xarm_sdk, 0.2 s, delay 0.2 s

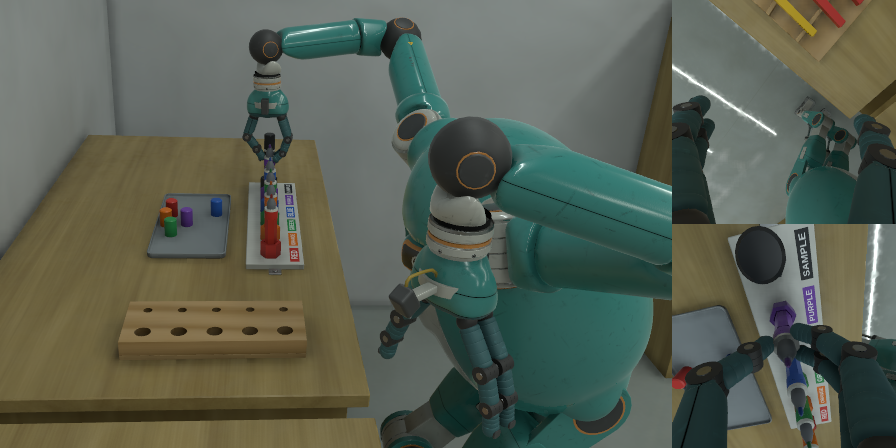R 382 -472 120, -4 2 -100, -98 18 4, 15, tips 0 -17 145, 12 14 147, -12 17 146. L 239 498 215, 0 0 -100, 57 -82 0, 126, tips 0 75 145, 12 -74 147, -12 -74 147. Base. Camera 434 1098 653, -12 -91 -40, -99 11 5
right.set_servo_cartesian([382.4, -472.5, 120.3, 177.4, 0.9, -100.1])
right.set_gripper_position(98)
right.move_thumb(0.0, -16.6, 144.9)
right.move_index(11.5, 13.6, 146.7)
right.move_middle(-11.5, 16.5, 146.2)
left.set_servo_cartesian([239.1, 497.9, 214.7, -180.0, 0.0, 34.6])
left.set_gripper_position(850)
left.move_thumb(0.0, 75.1, 145.5)
left.move_index(11.5, -74.1, 146.5)
left.move_middle(-11.5, -74.1, 146.5)
base.move(0.0, 0.0, 0.0)

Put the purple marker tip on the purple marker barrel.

right.set_servo_cartesian([380.8, -472.8, 119.2, 177.7, 1.1, -151.9])
right.set_gripper_position(0)
right.move_thumb(0.0, -5.3, 140.6)
right.move_index(11.5, 5.6, 144.2)
right.move_middle(-11.5, 5.7, 142.4)
left.set_servo_cartesian([239.2, 497.8, 214.8, -180.0, 0.0, 34.6])
base.move(-0.1, 0.0, 0.0)
